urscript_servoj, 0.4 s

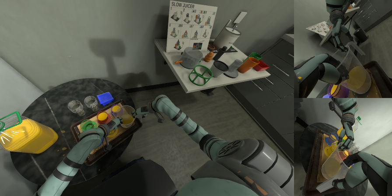R joints 15 35 -9 115 80 -80 -18, 437 -194 582, 4 4 -100, 45 89 6, 41, tips 13 15 105, 18 69 105, 3 69 106. L joints 32 18 -43 98 43 -45 1, 447 -71 558, 12 -31 -94, -49 81 -33, 0, tips 12 -37 103, 18 -46 105, 4 -47 105. Torso joints 94. Base. Head -29 39. Camera 244 -42 1172, 42 -37 -83, -45 -88 16
servoj([0.2614, 0.6074, -0.1641, 2.0072, 1.3943, -1.4015, -0.3070]) # right
rq_move(124) # right
set_thumb([0.013, 0.015, 0.105]) # right
set_index([0.018, 0.069, 0.105]) # right
set_middle([0.003, 0.069, 0.106]) # right
servoj([0.5631, 0.3056, -0.7581, 1.7172, 0.7568, -0.7915, 0.0228]) # left
rq_move(255) # left
set_thumb([0.012, -0.037, 0.103]) # left
set_index([0.018, -0.046, 0.105]) # left
set_middle([0.004, -0.047, 0.105]) # left
set_torso([0.094])
set_base([0.000, 0.000, 0.0000])
set_head([-0.4975, 0.6803])

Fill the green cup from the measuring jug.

servoj([0.2648, 0.6079, -0.1693, 2.0037, 1.3891, -1.4057, -0.3004]) # right
rq_move(117) # right
set_thumb([0.013, 0.014, 0.105]) # right
set_index([0.018, 0.070, 0.105]) # right
set_middle([0.003, 0.071, 0.106]) # right
servoj([0.5640, 0.3059, -0.7600, 1.7114, 0.7586, -0.7892, 0.0198]) # left
set_thumb([0.015, -0.060, 0.091]) # left
set_index([0.016, -0.025, 0.094]) # left
set_middle([0.004, -0.039, 0.100]) # left
set_base([0.000, 0.000, -0.0003])
set_head([-0.4946, 0.6811])
